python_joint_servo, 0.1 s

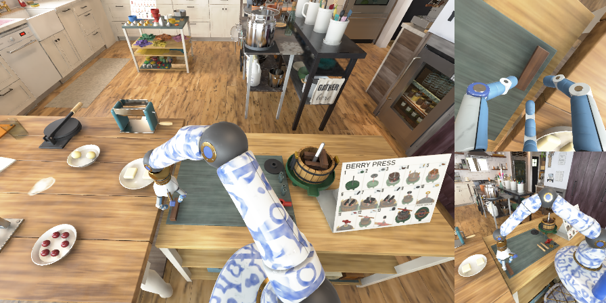R joints -33 51 23 87 -24 47 -25, 412 393 67, -1 0 -100, 1 100 0, 50, tips 0 -33 146, 29 16 146, -29 16 146. Torso joints 572. Base. Camera 20 153 795, 68 1 -74, 2 -100 0
arm.servo_j([-0.567, 0.895, 0.405, 1.525, -0.426, 0.812, -0.433])
arm.gripper.move(0.050)
arm.move_thumb(0.000, -0.033, 0.146)
arm.move_index(0.029, 0.016, 0.146)
arm.move_middle(-0.029, 0.016, 0.146)
torso.move(0.572)
base.move(0.000, 0.000, 0.000)

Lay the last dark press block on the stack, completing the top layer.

arm.servo_j([-0.590, 0.942, 0.378, 1.513, -0.448, 0.776, -0.415])
arm.move_index(0.028, 0.017, 0.146)
